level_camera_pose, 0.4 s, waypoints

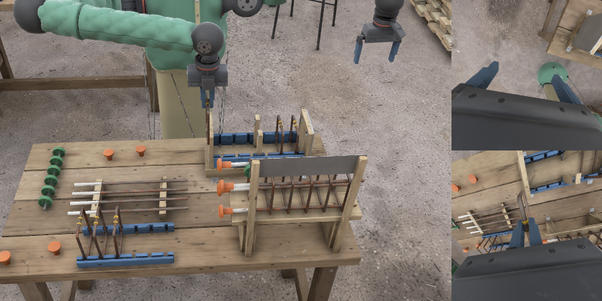R -40 832 1109, -1 100 0, 100 1 7, 11. L 505 825 1356, 0 100 0, -99 0 -13, 110. Base. Camera 1154, 1 68 74, 100 -2 0
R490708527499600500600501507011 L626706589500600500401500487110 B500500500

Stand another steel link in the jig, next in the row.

R523708543500600500600500507000
